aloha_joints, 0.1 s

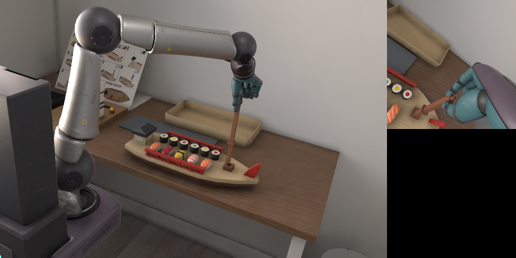R joints 43 12 0 84 30 59 -54, 484 -266 270, 0 0 -100, 100 3 0, 1, tips 16 35 124, 16 57 126, 6 45 63, -10 43 56, -22 42 51. Torso joints 505. Base. Camera -534 -589 721, 81 37 -46, 46 -88 10
[0.751, 0.208, 0.008, 1.465, 0.516, 1.035, -0.943, 0.01, 0.016, 0.035, 0.124, 0.016, 0.057, 0.126, 0.006, 0.045, 0.063, -0.010, 0.043, 0.056, -0.022, 0.042, 0.051, 0.505, 0.000, 0.000, 0.000]

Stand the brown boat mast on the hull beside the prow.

[0.760, 0.215, 0.006, 1.474, 0.523, 1.026, -0.963, 0.00, 0.017, 0.045, 0.121, 0.018, 0.046, 0.122, 0.006, 0.045, 0.063, -0.010, 0.043, 0.056, -0.022, 0.042, 0.051, 0.505, 0.000, 0.000, 0.000]
